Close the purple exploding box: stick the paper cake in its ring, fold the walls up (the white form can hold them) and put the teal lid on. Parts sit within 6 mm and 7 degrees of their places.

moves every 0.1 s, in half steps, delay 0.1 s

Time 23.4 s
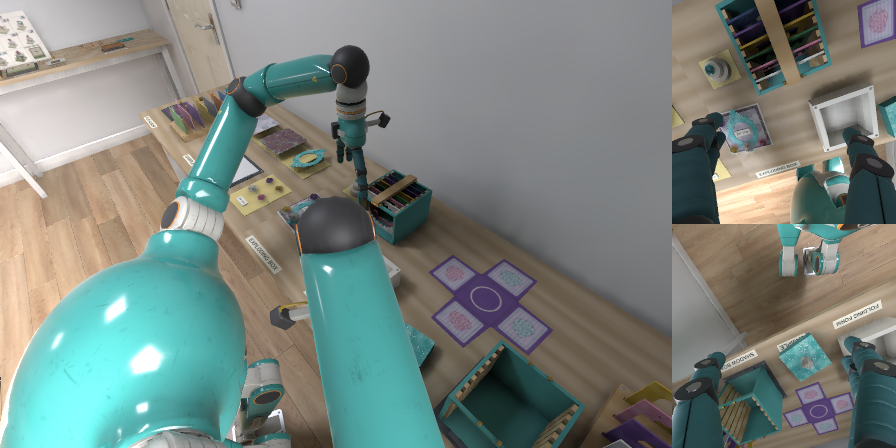C545 R495615302500600500474500597126t500425646i512574647m488574647e504579231 L502615406500600500526500404126t500575645i512426647m488426647e441582441

hold
B502497500
B506491500
B511483500
B515476500
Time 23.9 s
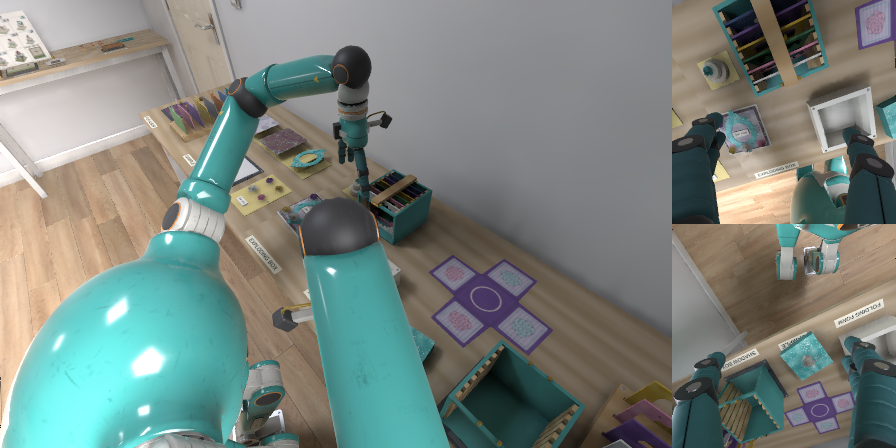C545 R497615300500600499474501597126t500425646i512574647m488574647e506579230 L503615404500600500526500404126t500575645i512426647m488426647e443582440

B518472500
B518471499
B517473499
B514479500
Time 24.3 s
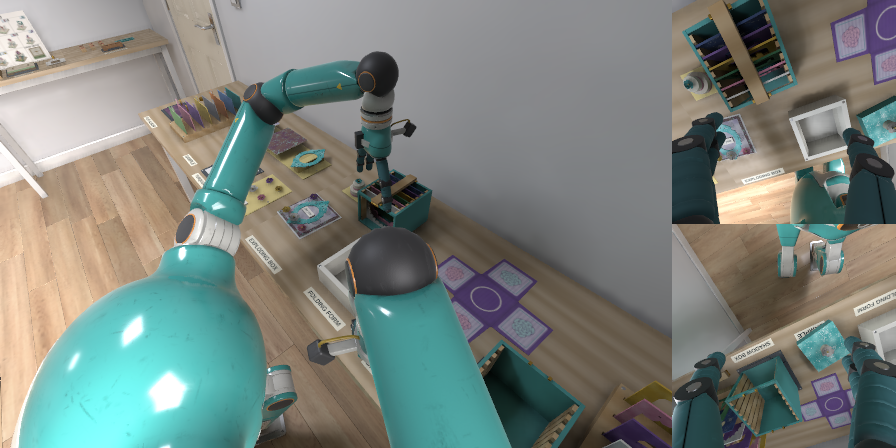C545 R507615290500600500474500597126t500425646i512574647m488574647e515579221 L515615394500600500526500403126t500575645i512426647m488426647e453582431

B509487500
hold
hold
hold
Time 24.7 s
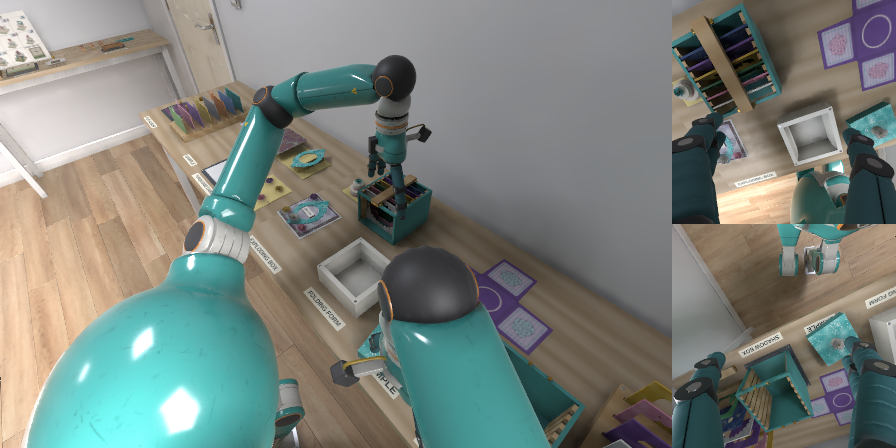C545 R512615286499600500474500597126t500425646i512574647m488574647e521579215 L519615390500600500526500403126t500575645i512426647m488426647e459582426

hold
hold
hold
hold
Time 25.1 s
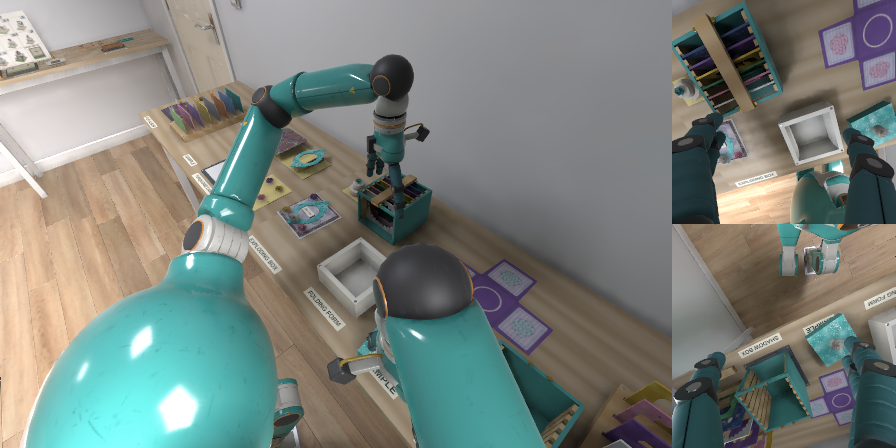C545 R512615286500600500474500597126t500425646i512574647m488574647e521579216 L519615390500600500526500403126t500575645i512426647m488426647e458582426

L497502512500492500500t500495500i500505500m500505500
L495504528500484500500t500488500i500512500m500512500e492518514
L493506546500476500500t500488500i500512500m500512500
L489506560500468500500t500490500i500511500m500511500
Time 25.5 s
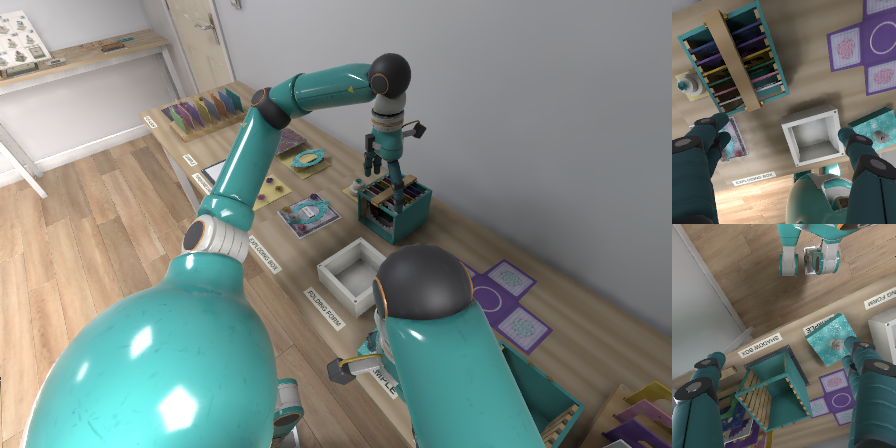C545 R512615286500600500474500597126t500425646i512574647m488574647e521579216 L518615394500600500534500406115t500567646i512434647m488434647e457584427

L488506564500464500500t500493500i500511500m500511500
L487508566500462500500t500495500i500511500m500511500
L488508568500462500500t500495500i500511500m500511500
L488508568500464500500t500494500i500511500m500511500
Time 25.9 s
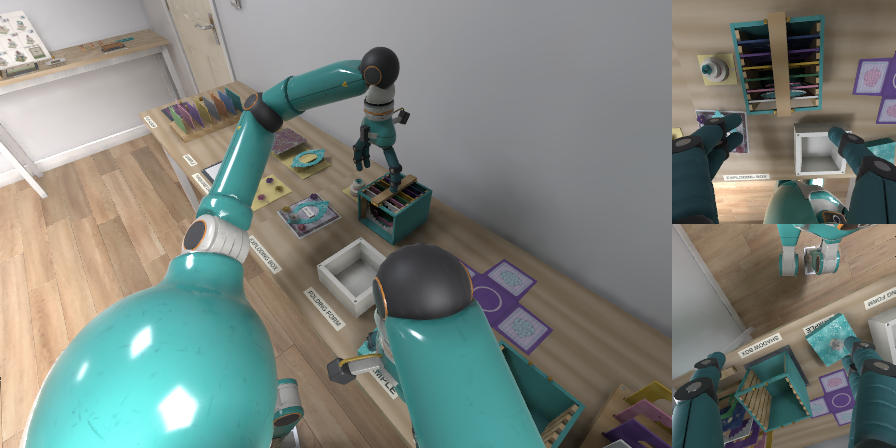C545 R512615286500600500474500597126t500425646i512574647m488574647e521579216 L515617408500600500558500418093t500558646i512448647m488448647e451588432

L488508568500464500500t500492500i500510500m500510500
L486508568502462501500t500492500i500504500m500504500
L486508568502462501500t500491500i500504500m500504500
L489508567500462500500t500492500
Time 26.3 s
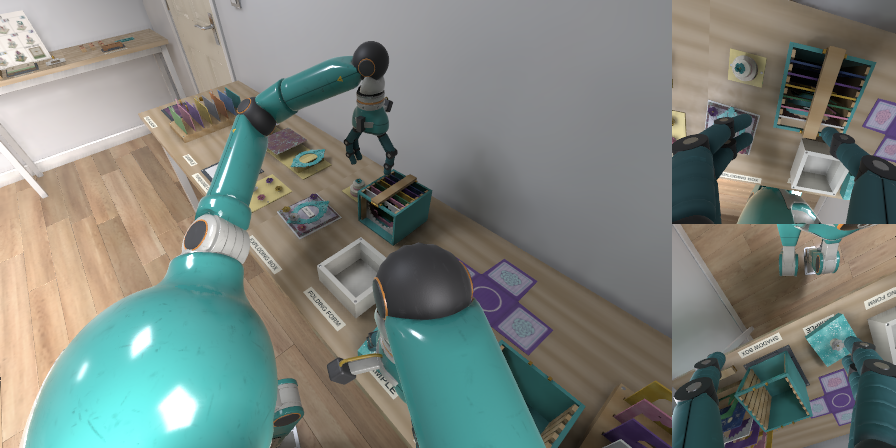C545 R512615286500600500474500597126t500425646i512574647m488574647e521579216 L512619423500600500578500438075t500549646i512457647m488457647e446591435

L489508567500462500500t500501500i500504500m500504500
L489510562500462500500t500501500i500501500m500501500
L490512552502462501500t500501500
L493516545502464501500t500494499i500503499m500503499
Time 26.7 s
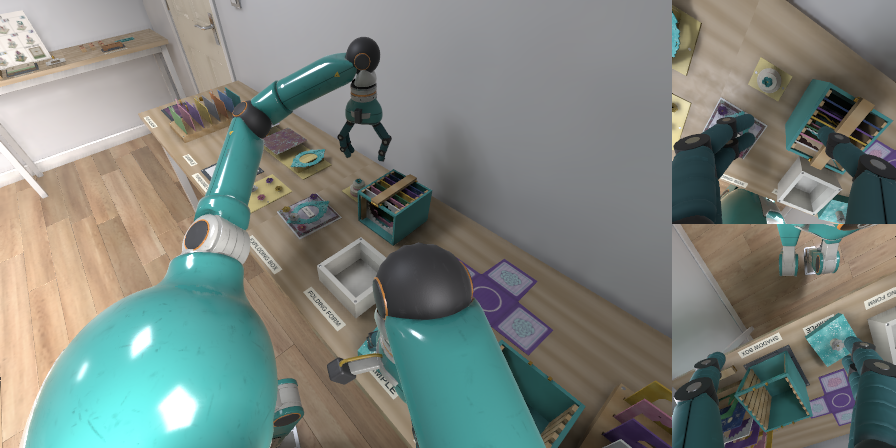C545 R512615286500600500474500597126t500425646i512574647m488574647e521579216 L509621437500600499593500463070t500547646i512460647m488460647e442594436

L493528545501470498500t500498500i500499500m500499500
L493544545501476498500i500499500m500499500
L492568536500482500500t500499500
L496584522500488500500
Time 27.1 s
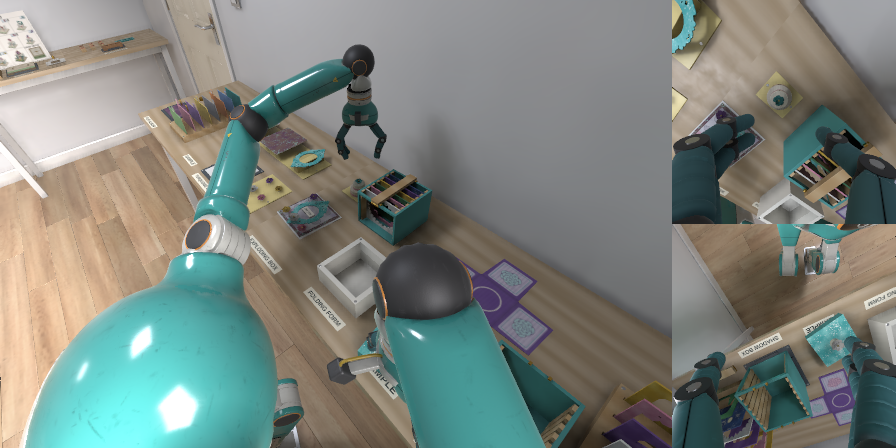C545 R511615286500600500474500597126t500425646i512574647m488574647e521579216 L507628447500600500599500483068t500544646i512460647m488460647e439597438

L498574510500494500500
L499550502
L500526500500498500500
hold
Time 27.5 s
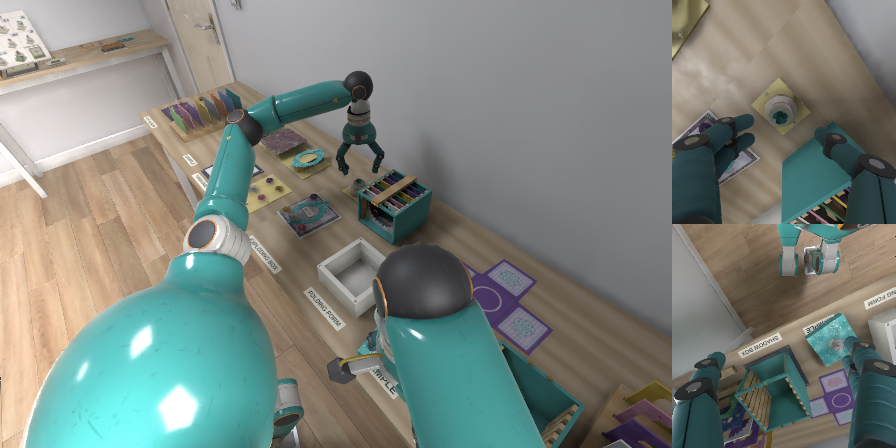C545 R512615286500600500474500597126t500425646i512574647m488574647e521579216 L507642449500600500599500488066t500543646i512459647m488459647e435600439

hold
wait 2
L497518501t500495500i500505500m500505500
L497536503
L497540503t500495500i500505500m500505500
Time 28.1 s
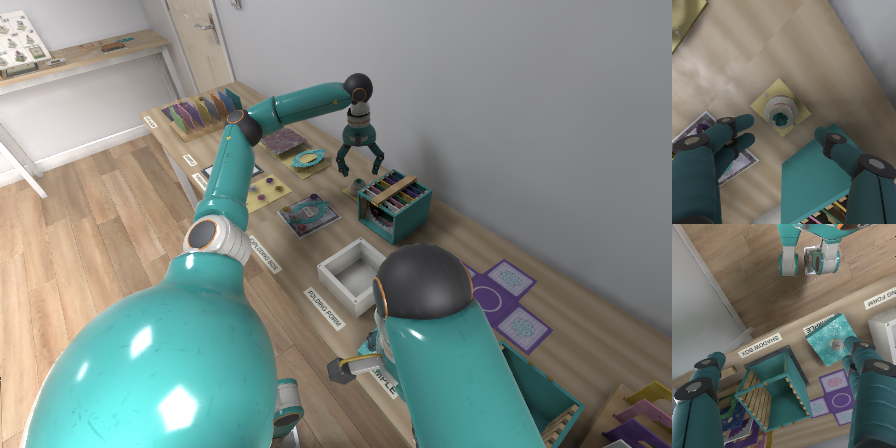C545 R512615286500600500474500597126t500425646i512574647m488574647e521579216 L507644449500600500599500488065t500542646i512460647m488460647e434601439

L497536501t500495500i500505500m500505500
L498530499t500495500i500505500m500505500
L498526499t500495500i500505500m500505500
L500516500t500495500i500505500m500505500
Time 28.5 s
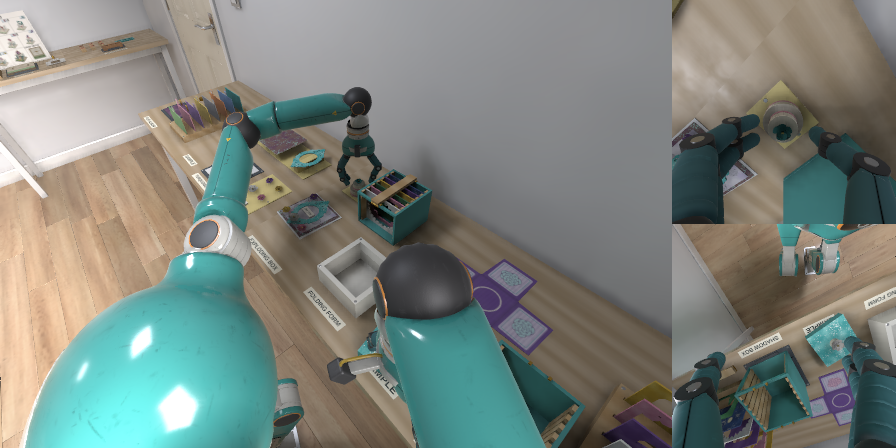C545 R512615286500600500474500597126t500425646i512574647m488574647e521579216 L506652449500600500599500488052t500535646i512466647m488466647e432602440

Lt500495500i500505500m500505500
Lt500495500i500505500m500505500
Lt500494500i500506500m500506500
Lt500494500i500506500m500506500
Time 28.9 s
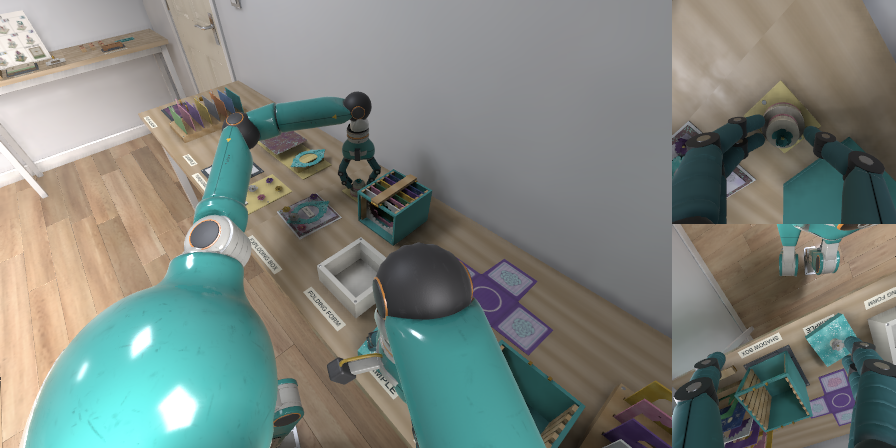C545 R512615286500600500474500597126t500425646i512574647m488574647e521579216 L506654449500600500599500488041t500530646i512472647m488472647e432602440

Lt500494500i500505500m500505500
Lt500494500i500506500m500506500
Lt500499500i500506500m500501500
Lt500496499i500503499m500503499
Lt500492497i500505498m500506498
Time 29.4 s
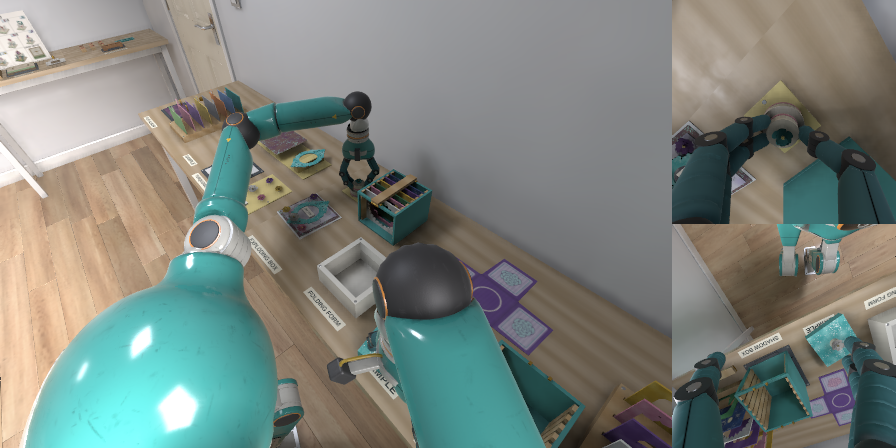C545 R512615286500600500474500597126t500425646i512574647m488574647e521579216 L506654449500600500599500488030t500524646i512478647m488477647e432602440

L500496500t500491497m500507498
L500480500i500505498
L500458500t500491497i500507498m500507498
L500432500
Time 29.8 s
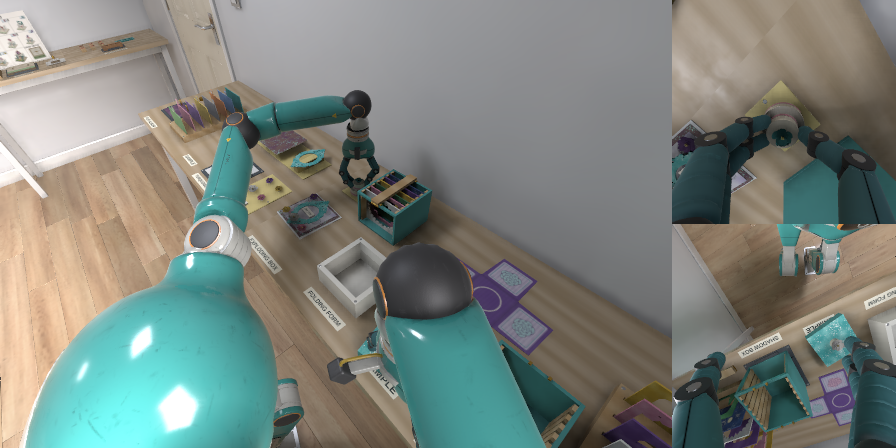C545 R512615286500600500474500597126t500425646i512574647m488574647e521579216 L506652449500600500599500488028t500523645i512478647m488477647e432602440

L503410497m500508498
L510402487
L517406472t500490497i500507498m500509497
L530420451t500489497i500508498e547470484
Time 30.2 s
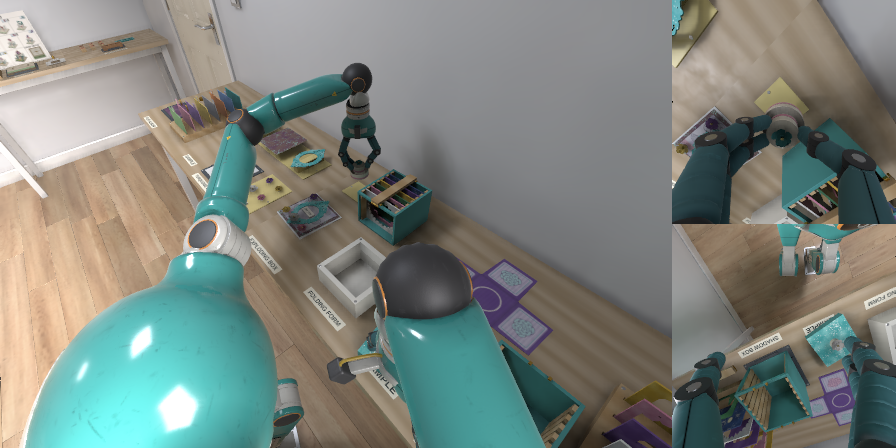C545 R511615286500600499474500597126t500425646i512574647m488574647e521579216 L507635448500600500599500488027t500523645i512479647m488478647e436599439

L541438432500502500500m500510497e548466480
L550462421
L555484414
L556496410
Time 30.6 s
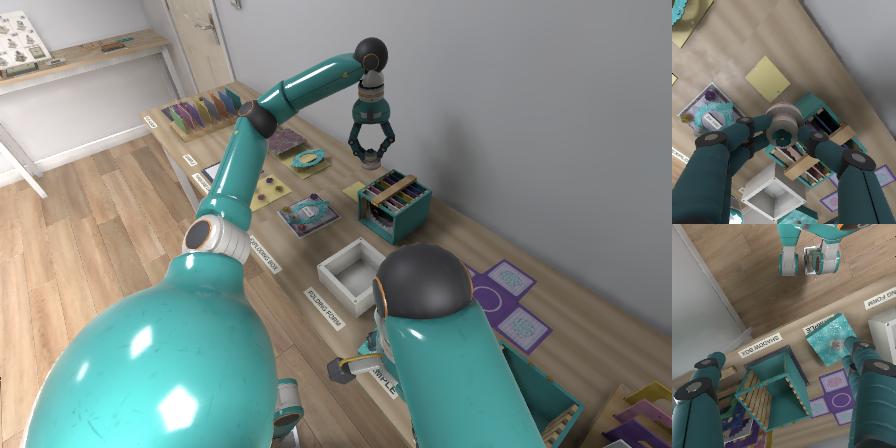C545 R511615286500600500474500597126t500425646i512574647m488574647e521579216 L515621435500600500599500488027t500522645i512479647m488478647e447593435

L556498410500502500500
L555500410
L556500410
L556500410e562480458
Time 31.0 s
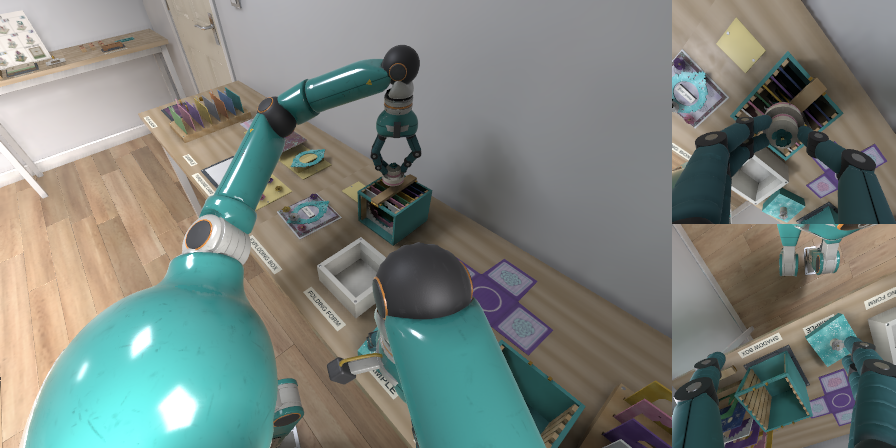C545 R512615286500600499474500597126t500425646i512574647m488574647e521579216 L528620415500600500599500487027t500522645i512479647m488478647e460590429

L556500410e561480453
L556500410500502500500e563484448
L556500412
L556500412
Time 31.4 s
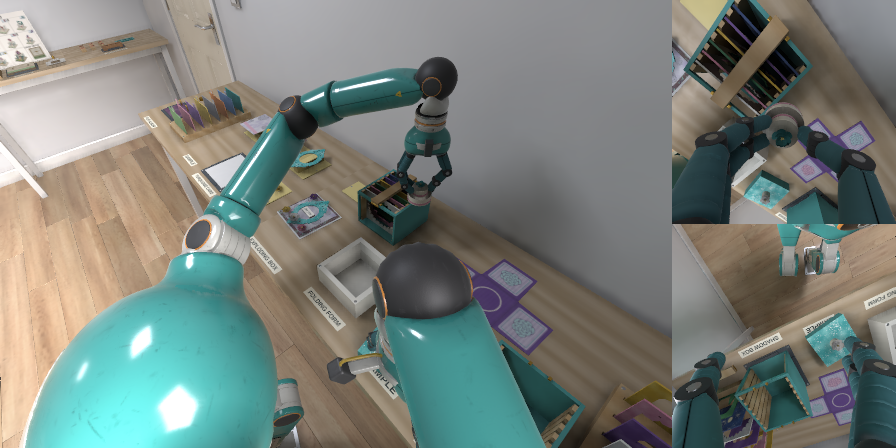C545 R511615286500600499474500597126t500425646i512574647m488574647e521579216 L541620396500600500599500486027t500522645i512479647m488478647e474586419

L556502410
L556506410
L554510412498502499500
L553522413
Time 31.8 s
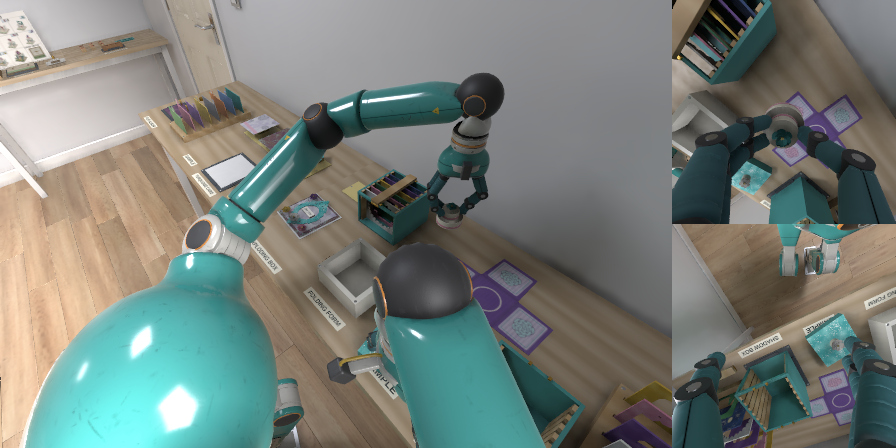C545 R512615286500600499474500597126t500425646i512574647m488574647e521579216 L554621377500600500599501486027t500522645i512479647m488478647e488585405

L552536417
L548554426
L542568437
L532578450
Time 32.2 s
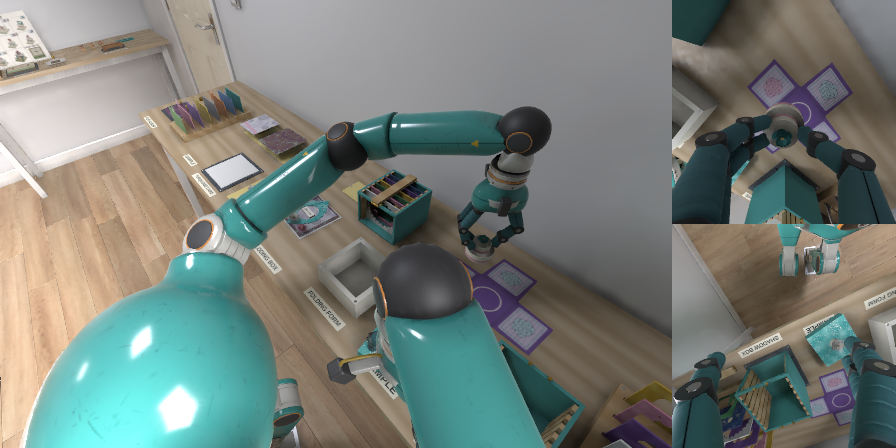C545 R512615286500600499474500597126t500425646i512574647m488574647e521579216 L565628359499600500599501485027t500522645i512479647m488478647e499589389

L522582466e517532485
L512568479
L506548490
L503524497
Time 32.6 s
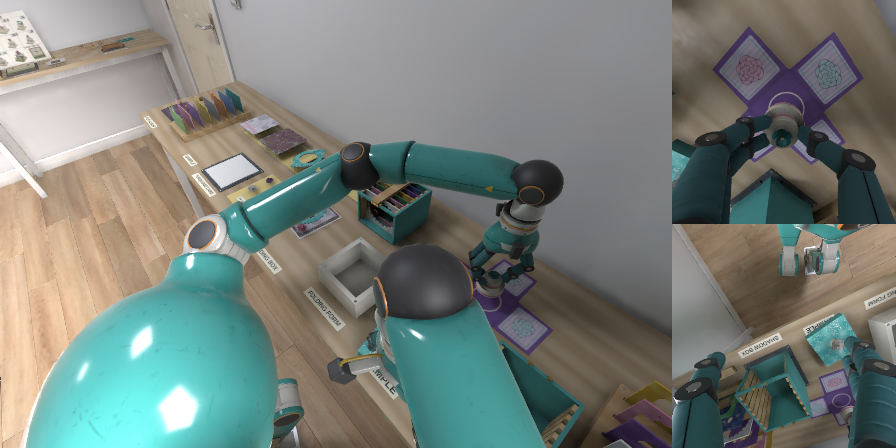C545 R512615286500600499474500597126t500425646i512574647m488574647e521579216 L570645351500600500599500485027t500522645i512479647m488478647e504596384

L500508500
hold
L500498500500502500500
hold
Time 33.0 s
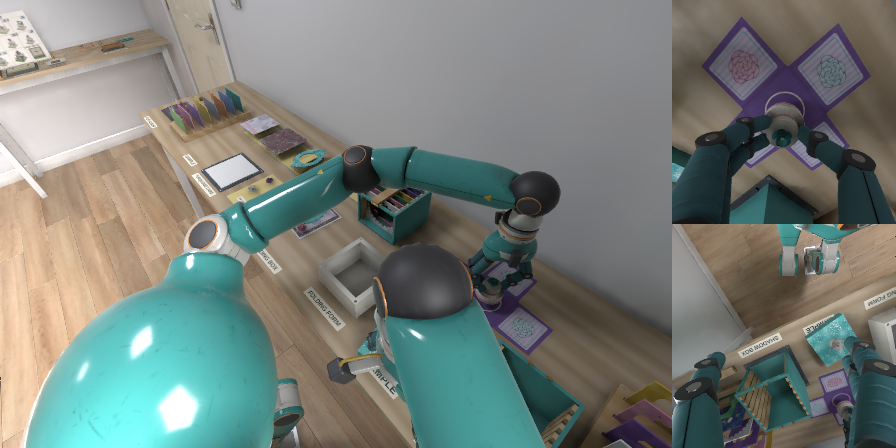C545 R512615286500600500474500597126t500425646i512574647m488574647e521579216 L571648350500600500599500485027t500522645i512479647m488478647e505597385

hold
hold
L503514503
L505526509
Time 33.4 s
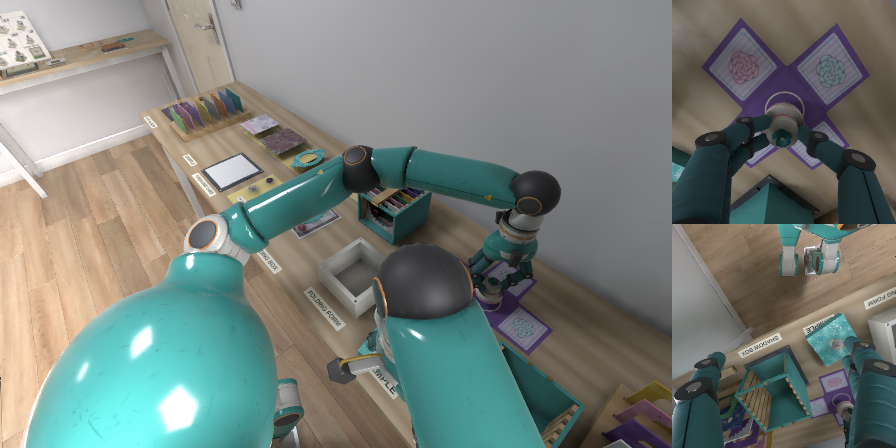C545 R512615286500600500474500597126t500425646i512574647m488574647e521579216 L571648350500600500599500484027t500522645i512479647m488478647e505597384

L503528508
L502522505
L502518501
L500516500
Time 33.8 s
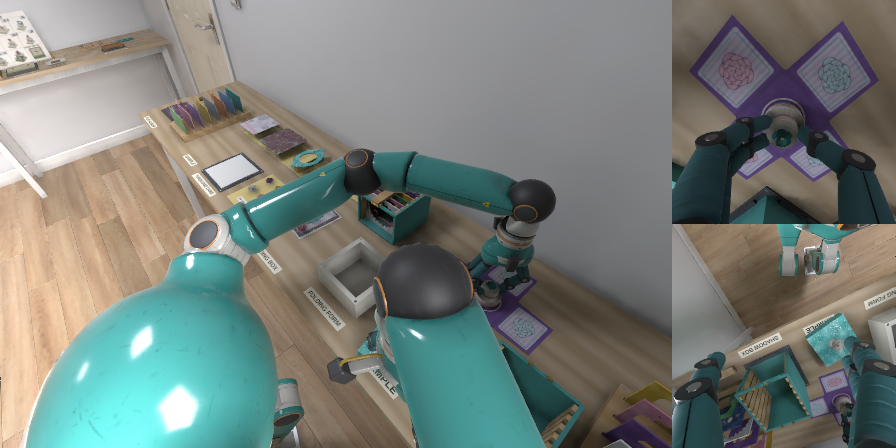C545 R512615286500600500474500597126t500425646i512574647m488574647e521579216 L572654352500600500599500484027t500522645i512479647m488478647e505600386

L500512500
hold
hold
L499486502
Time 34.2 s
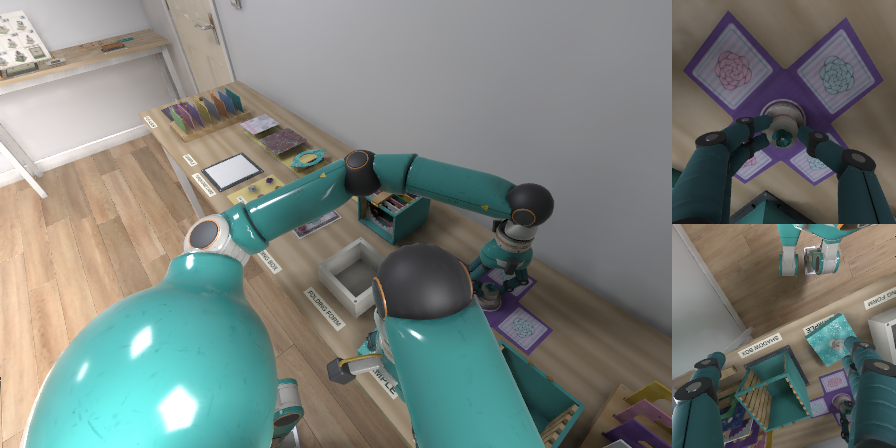C545 R511615286500600500474500597126t500425646i512574647m488574647e521579216 L572655352500600500599500484027t500523646i512479646m488478646e505601386

L499466502
L496440500
L491422501
L479408505
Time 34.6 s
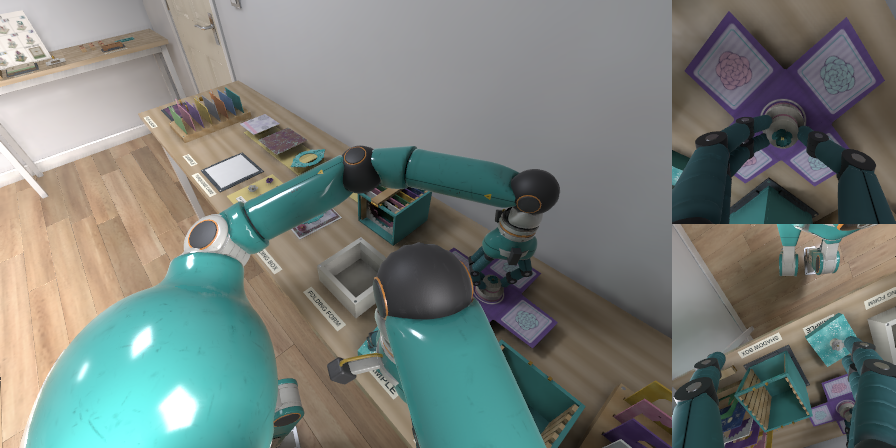C545 R512615286500600500474500597126t500425646i512574647m488574647e521579216 L571646352500600500599500484027t500523646i512479647m488478646e505598385

L465406508
L446414513
L429428517
L415446520500498500500
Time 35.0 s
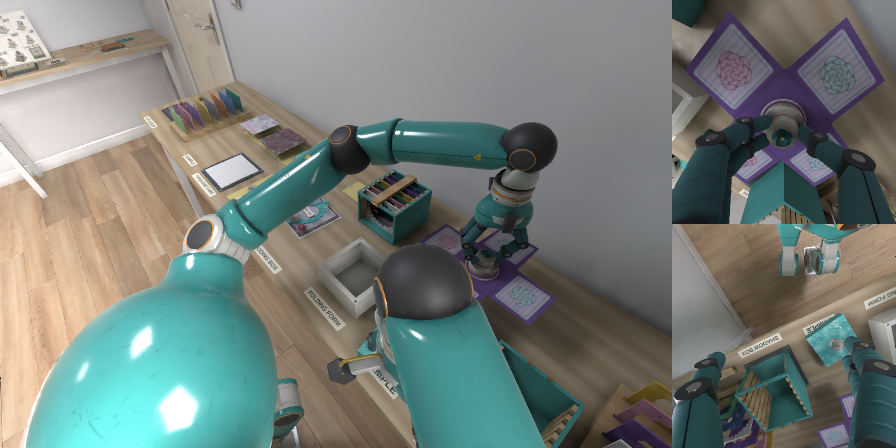C545 R512615286500600500474500597126t500425646i512574647m488574647e521579216 L562627354500600500599500484027t500523646i512479647m488478646e500588388

L406464521e444468571
L401480523
L398490525501498503500
L398498525501496503500
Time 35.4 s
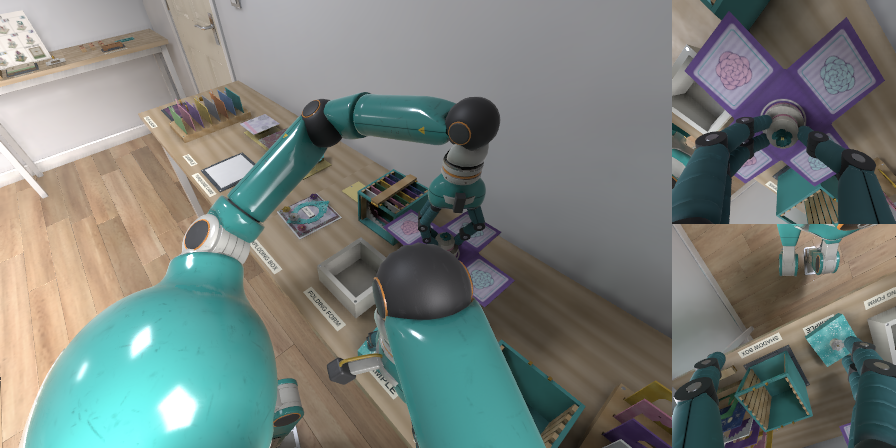C545 R511615286500600500474500597126t500425646i512574647m488574647e521579216 L541620358501600500599499485027t500523646i512479647m488478646e487581403

L399500523
L397500522
L396504524499498502500e432500553
L401512523e432504548
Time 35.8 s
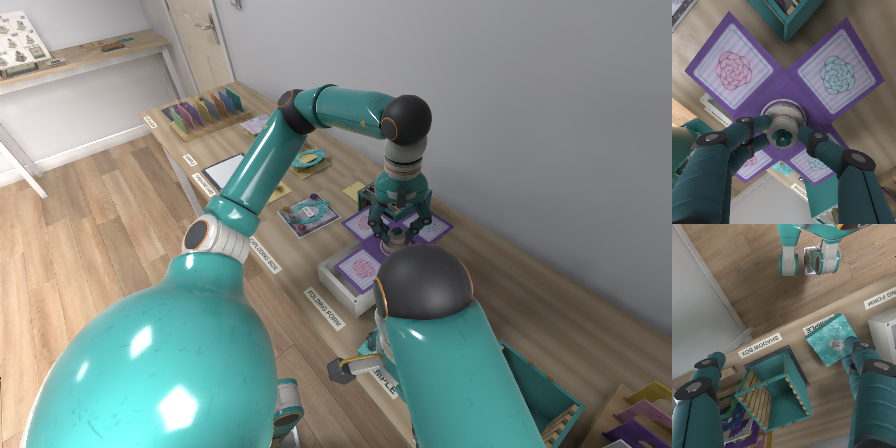C545 R512615286500600500474500597126t500425646i512574647m488574647e521579216 L519620363501600500599499487027t500523646i512479647m488478646e474581417

L412526521499498502500e440512543
L446554513
L479578505
L496572500
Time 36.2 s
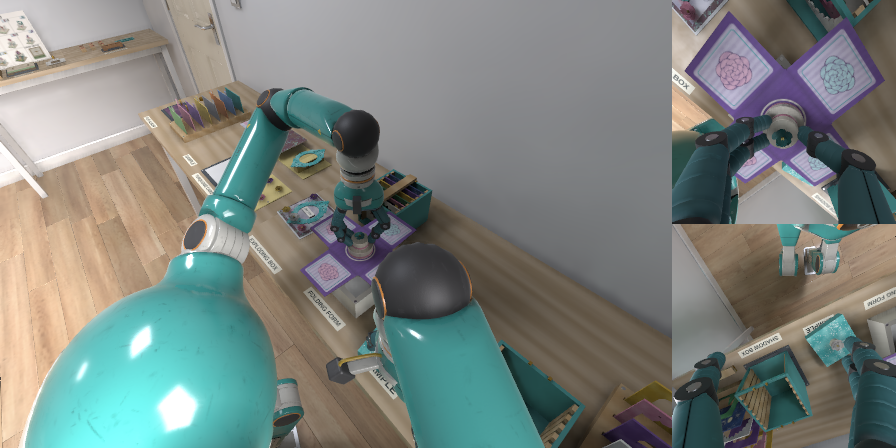C545 R511615286500600500474500597126t500425646i512574647m488574647e521579216 L503628366501600500599499488027t500523646i512479647m488478646e461584426

L500550500
L500526500
hold
hold
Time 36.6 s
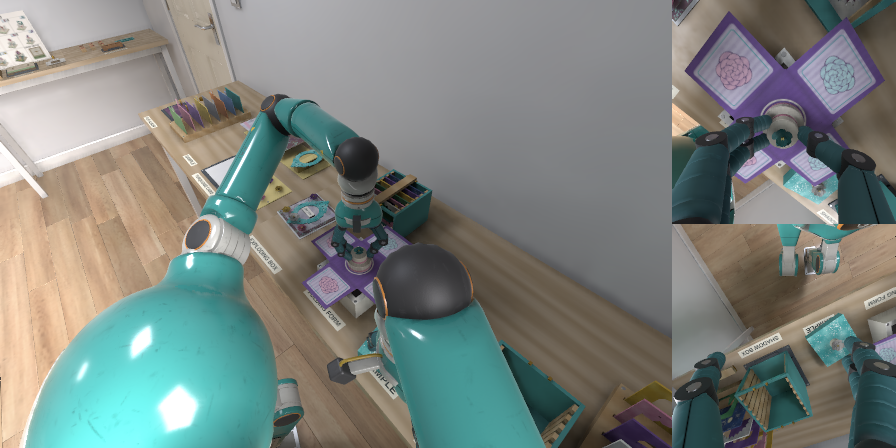C545 R512615286500600500474500597126t500425646i512574647m488574647e521579216 L503638366500600500599500488027t500523646i512479647m488478646e461588428

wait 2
L499510497
L495520496
L494524498
L498522499
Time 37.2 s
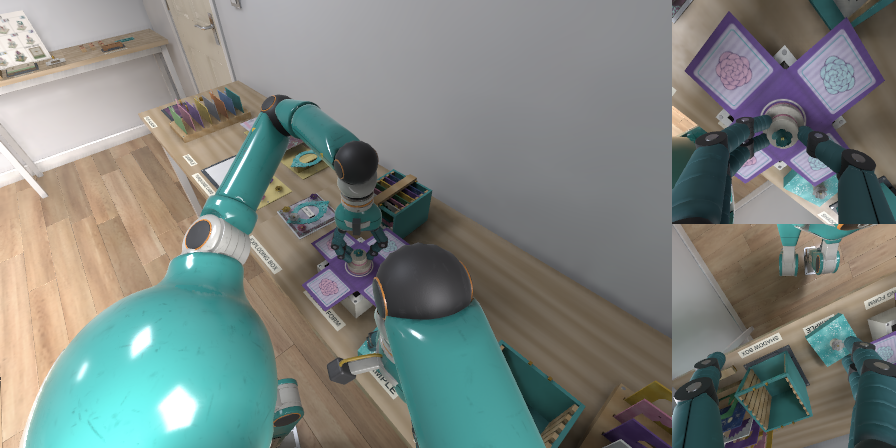C545 R512615286500600500474500597126t500425646i512574647m488574647e521579216 L502640366500600500599500488027t500523646i512479647m488478646e462588428

L500524500
L500532500
L500538500e501506503
L502548501
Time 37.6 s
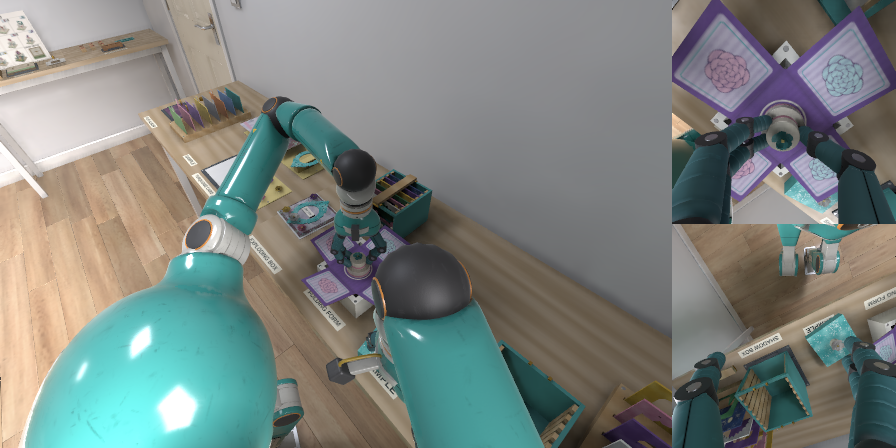C545 R511615286500600500474500597126t500425646i512574647m488574647e521579216 L502643366501600500599499488027t500523645i512479646m488478646e462590429

L501550503
L500540500
L500534500
L500522500
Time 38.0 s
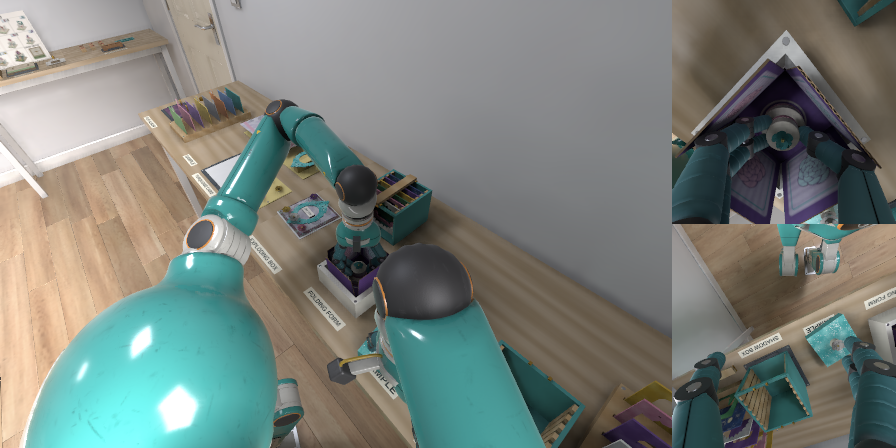C545 R512615286500600500474500597126t500425646i512574647m488574647e521579216 L502652366500600500599500488027t500523646i512479646m488478646e463592429

L500510500
hold
hold
L500504500
L500506500
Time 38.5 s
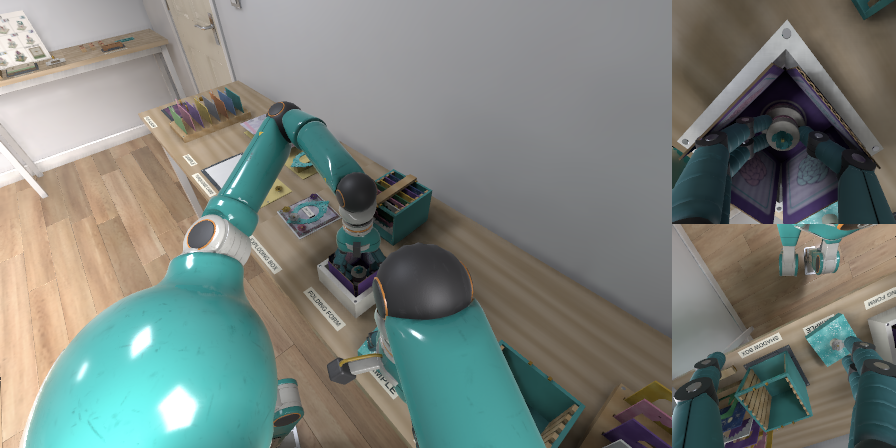C545 R512615286500600500474500597126t500425646i512574647m488574647e521579216 L502655366500600500599500488027t500523646i512479646m488478646e463593429

hold
hold
Rt500508500i500492500m500492500 L499502502t500494498i500504499m500504499
Rt500512500i500488500m500488500 L499500502t500501500i500501500m500501500
Rt500511500i500489500m500489500 L500496500t500502500i500498500m500498500
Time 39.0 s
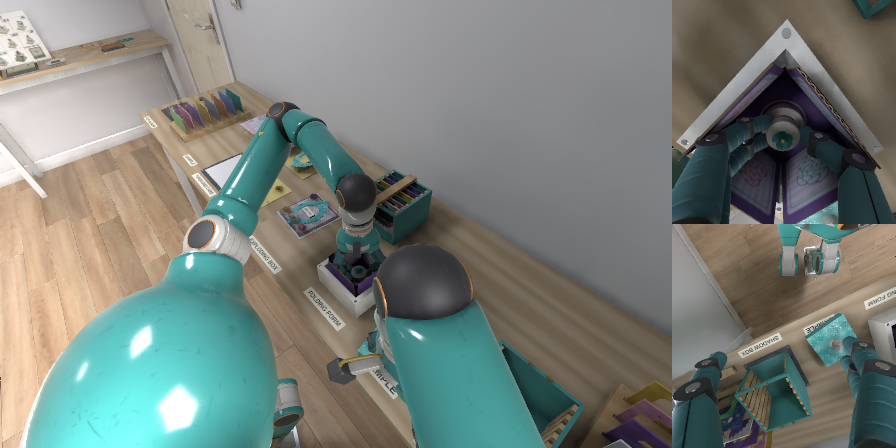C545 R512615286500600500474500597122t500429646i512569647m488569647e521579216 L502655366500600500599500488027t500523646i512479646m488478646e463593430

Rt500509499i500490499m500490499 L500492500t500502500i500497500m500497500
Rt500507500i500489500m500489500 L500486500t500503500i500496500m500496500
Rt500506500i500489500m500489500 L500480500
Rt500506500i500488500m500488500 L499470502i500497500
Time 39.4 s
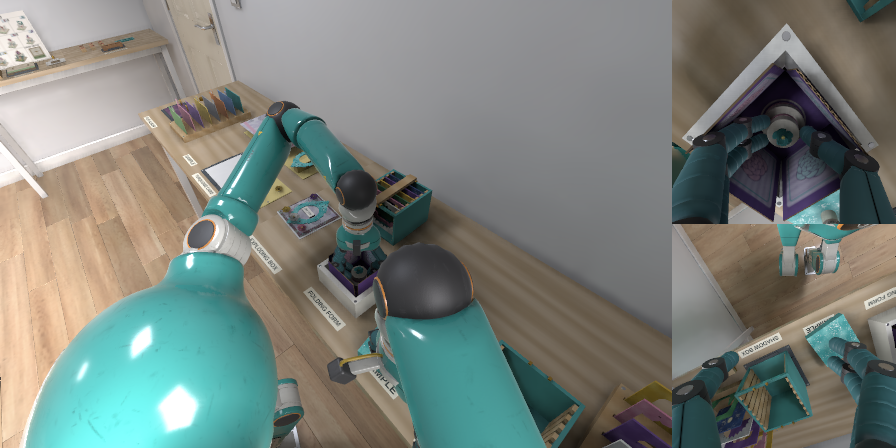C545 R512615286500600500474500597096t500441646i512555647m488555647e521579216 L502653366500600500599500488034t500527646i512476647m488475646e463593429

Rt500507500i500489500m500489500 L499460502i500498500
Rt500507500i500489500m500489500 L500448500
Rt500508500i500495500m500495500 L501440498e492476493
Rt500508500i500496500m500496500 L500448500
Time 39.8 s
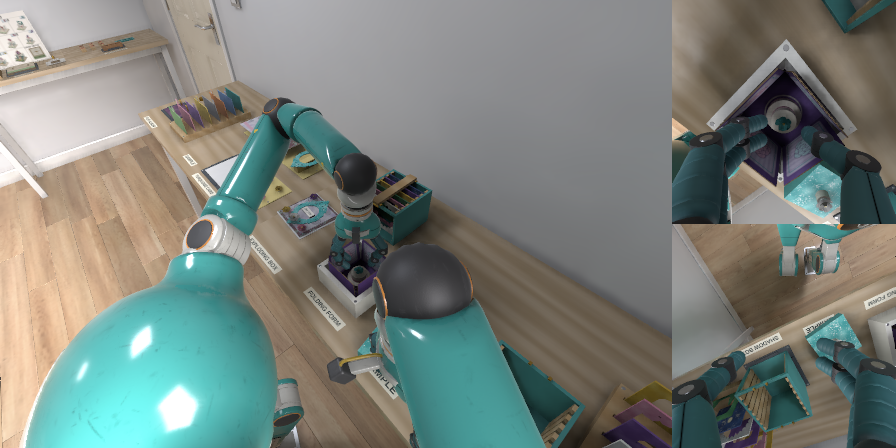C545 R512615286500600500474500597076t500449646i512542647m488542647e521579216 L502643366500600500599500488037t500528646i512474647m488474646e462590429

Rt500509500 L500462500
Rt500499500i500497500m500497500 L500480500
Rt500502499i500494499m500494499
Rt500500499i500499500m500499500
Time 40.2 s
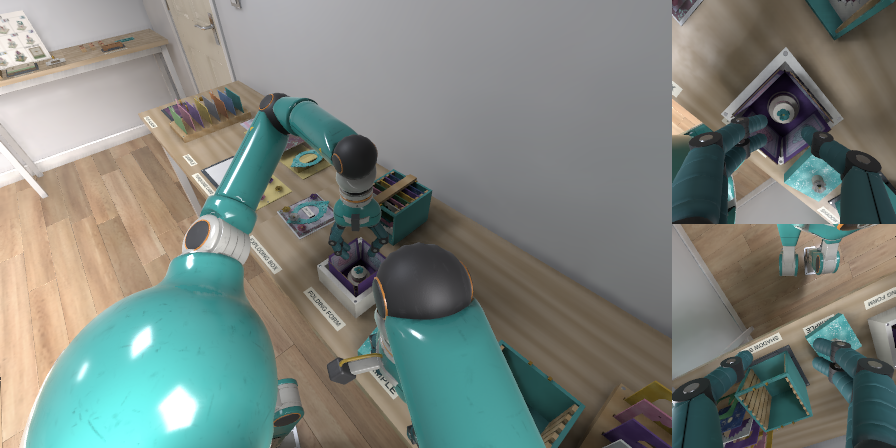C545 R512615286500600500474500597067t500455646i512539647m488539647e521579216 L502636366500600500599500488037t500528646i512474647m488474646e461587428

Rt500506500i500498500m500498500
Rt500503500i500502500m500502500
Rt500503500
hold
hold
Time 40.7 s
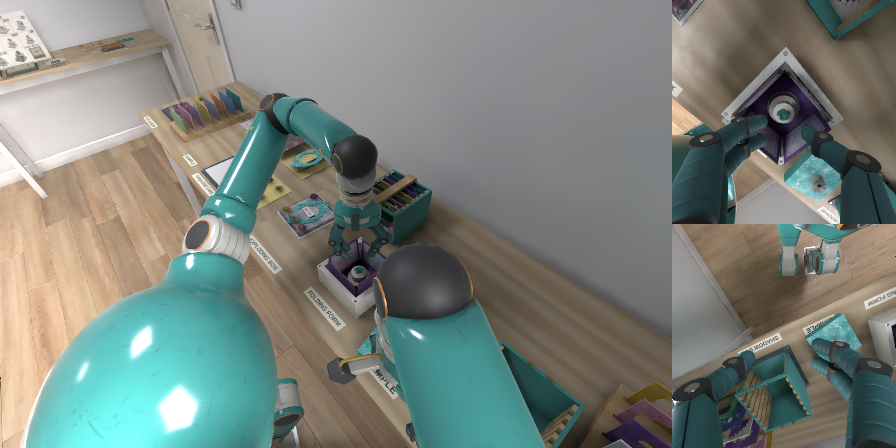C545 R512615286500600500474500597061t500459645i512538646m488538646e521579216 L502636366500600500599500488037t500528646i512474647m488474646e461587428

R502508511500494500500 L499480502
R505518526500486500500 L501460509
R509530544500478500500 L505446532
R510538556500472500500 L507444559
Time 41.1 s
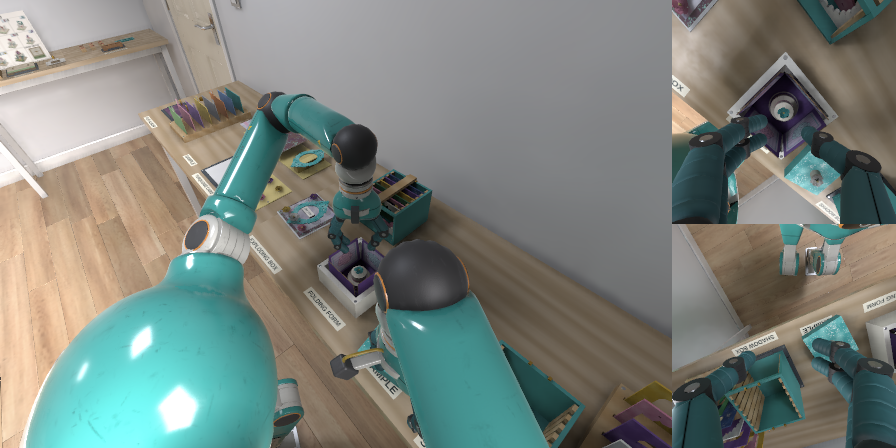C545 R512618290500600499468500595062t500460645i512539646m488539646e522579218 L502630367500600500599500488037t500528646i512474647m488474646e460586427

R512542558500466500500 L508460583
R512540558501464498500 L511482599e450520528
R511538554501466498500 L513494604e449522527
R511536549502466501500 L510496605e458520520
